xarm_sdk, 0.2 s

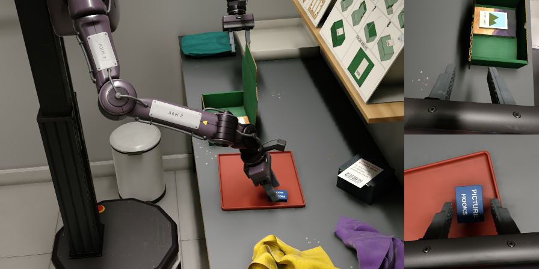R 552 -435 834, 44 -10 -89, -21 -98 0, 52. L 540 152 1001, 1 -63 -78, -100 -1 0, 44. Base. Camera 277 -1600 1870, 5 82 -57, 100 -9 -4
right.set_servo_cartesian([552.4, -434.6, 834.4, 179.8, -27.1, -12.3])
right.set_gripper_position(404)
left.set_servo_cartesian([540.1, 152.4, 1001.2, -179.9, -39.0, -89.3])
left.set_gripper_position(343)
base.move(0.0, 0.0, 0.0)

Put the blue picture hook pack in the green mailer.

right.set_servo_cartesian([553.4, -435.0, 822.3, 179.8, -27.2, -12.3])
left.set_servo_cartesian([540.0, 152.4, 1001.2, -180.0, -39.0, -89.2])
